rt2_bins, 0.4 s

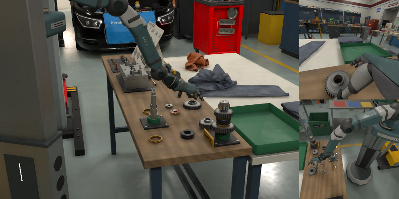R 453 -560 61, 60 -7 -80, -11 -99 0, 72, tips 15 -12 123, 15 105 124, 6 44 75. Base. Camera -1202 -833 698, 90 26 -36, 27 -96 -2

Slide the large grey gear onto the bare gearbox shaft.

0 145 126 104 127 128 133 64 128 128 128 128 128 128 128 128 128 128 128 128
